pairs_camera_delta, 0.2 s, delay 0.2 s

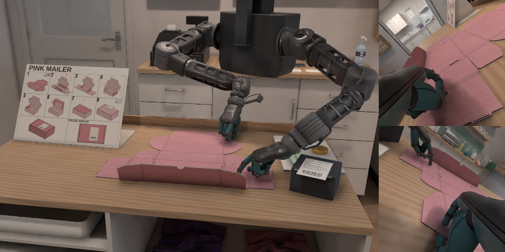R 156 56 1443, -6 97 23, -47 18 -86, 9, tips 18 30 106, 18 65 108, 6 43 74, -10 40 66. L 210 164 1153, -17 92 35, 99 17 3, 0, tips 33 -78 95, 29 -110 121, 5 -40 64, -10 -37 59. Base. Camera 547, 0 -94 -34

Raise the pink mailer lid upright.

R: position x=+0 y=+1 z=+1 grip=-1 thumb thumb_x=+0 thumb_y=+0 thumb_z=+0 index index_x=+0 index_y=+0 index_z=+0 middle middle_x=+0 middle_y=+0 middle_z=-1 ring ring_x=+0 ring_y=+1 ring_z=+0 | L: position x=+3 y=+13 z=+8 rotation rx=+0.0 ry=+0.0 rz=-0.1 thumb thumb_x=+0 thumb_y=+0 thumb_z=+0 index index_x=+0 index_y=+1 index_z=+1 middle middle_x=+0 middle_y=+0 middle_z=+0 ring ring_x=+0 ring_y=+0 ring_z=+1 | base forward=+0 left=+0 turn_left=+0.0
